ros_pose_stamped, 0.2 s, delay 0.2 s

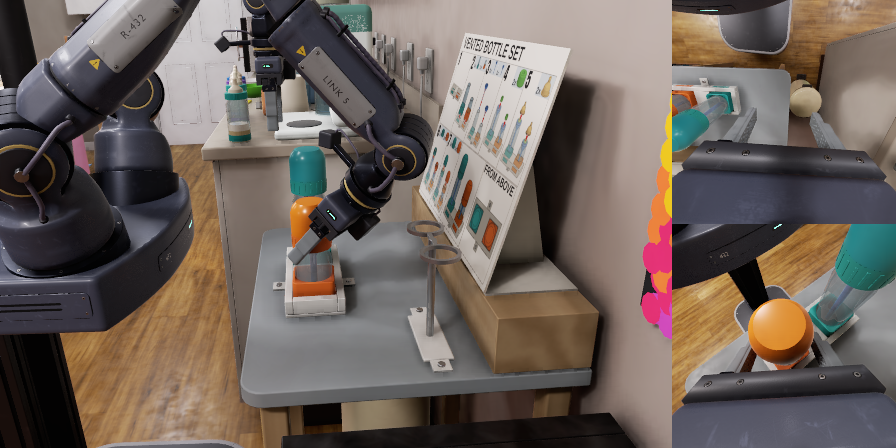R 400 -88 98, -57 36 -74, 53 85 0, 74. L 325 219 232, 0 0 -100, 0 100 0, 77. Base. Camera 440 -873 432, 0 93 -36, 100 -1 -3
right_pose: {position: {x: 0.4004, y: -0.0882, z: 0.0980}, orientation: {x: -0.256, y: -0.897, z: -0.100, w: 0.346}}
right_gripper: {position: 0.0738}
left_pose: {position: {x: 0.3251, y: 0.2191, z: 0.2322}, orientation: {x: -0.002, y: -1.000, z: 0.000, w: 0.000}}
left_gripper: {position: 0.0774}
base: {forward: 0.0000, left: 0.0000, turn_left: 0.000}

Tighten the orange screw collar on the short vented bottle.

right_pose: {position: {x: 0.4002, y: -0.0882, z: 0.0981}, orientation: {x: -0.256, y: -0.897, z: -0.100, w: 0.346}}
right_gripper: {position: 0.0448}
left_pose: {position: {x: 0.3251, y: 0.2190, z: 0.2321}, orientation: {x: -0.002, y: -1.000, z: 0.000, w: 0.001}}
base: {forward: 0.0001, left: 0.0000, turn_left: 0.000}
